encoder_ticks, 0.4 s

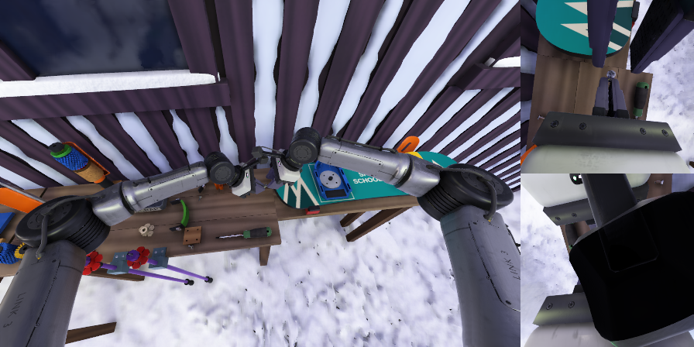R joints 83 36 -87 99 96 -67 150, 535 -83 176, 0 42 -91, 100 0 0, 26. L joints 78 25 -91 92 98 -48 -30, 537 -34 135, 0 -64 -77, -100 0 0, 3. Torso joints 302. Base. Head -6 55. Camera 232 -8 660, 57 -6 -82, -11 -99 0
2988,2461,1055,3174,3140,1282,3754,26,2940,2330,1008,3091,3166,1497,1703,3,302,0,0,2048,1978,2674

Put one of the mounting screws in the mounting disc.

2969,2444,1049,3157,3128,1294,3752,22,2940,2330,1008,3091,3166,1496,1702,0,302,0,0,2048,1978,2674
